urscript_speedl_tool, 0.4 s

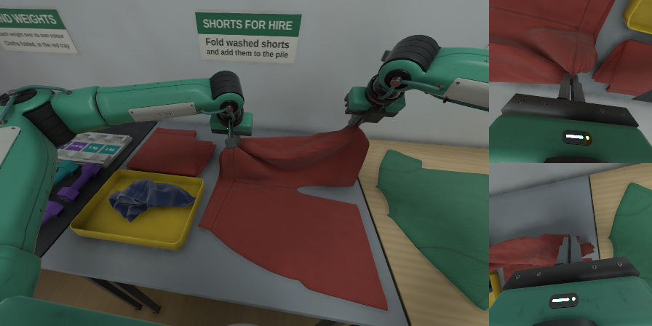R 306 302 482, 7 88 47, 99 0 -14, 3. L -29 384 507, 5 92 38, -99 0 13, 4. Base. Head 9 43. Camera 1344, 0 69 73, 100 0 0

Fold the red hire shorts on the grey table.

speedl(in_tool([-0.088, 0.001, -0.087, -0.02, 0.04, -0.01]), a=5) # right
rq_move(252) # right
speedl(in_tool([0.058, 0.001, -0.048, 0.02, -0.06, -0.01]), a=5) # left
rq_move(251) # left
set_base([0.000, 0.000, 0.000])
set_head([0.00, 0.00])
